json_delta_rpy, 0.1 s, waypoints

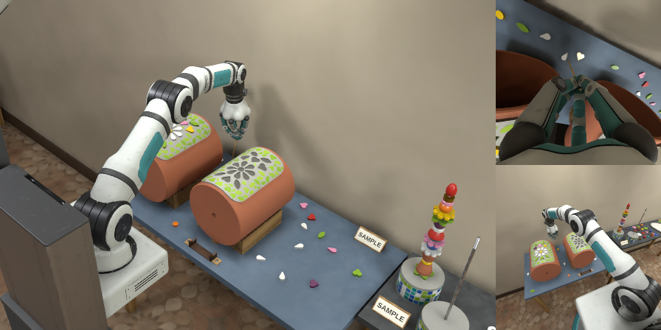R 773 197 189, 9 -4 -100, -52 -85 -2, 0, tips 0 -9 148, 8 -5 151, 6 3 149, -1 4 149, -6 -2 146. Base. Camera -465 -842 1298, 62 49 -61, 65 -76 4

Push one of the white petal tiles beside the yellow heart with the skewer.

{"arm": {"position": {"x": -3.0, "y": 3.9, "z": 7.5}, "rotation": {"roll": 0.4, "pitch": 0.1, "yaw": -0.6}, "grip": 0.05, "thumb": {"thumb_x": 3.0, "thumb_y": 16.0, "thumb_z": -9.3}, "index": {"index_x": -18.1, "index_y": 8.2, "index_z": -11.0}, "middle": {"middle_x": -12.0, "middle_y": -15.0, "middle_z": -12.0}, "ring": {"ring_x": 1.4, "ring_y": -19.6, "ring_z": -9.6}, "little": {"little_x": 15.0, "little_y": 5.3, "little_z": -9.9}}, "base": {"forward": 0.0, "left": -0.6, "turn_left": 0.0}}
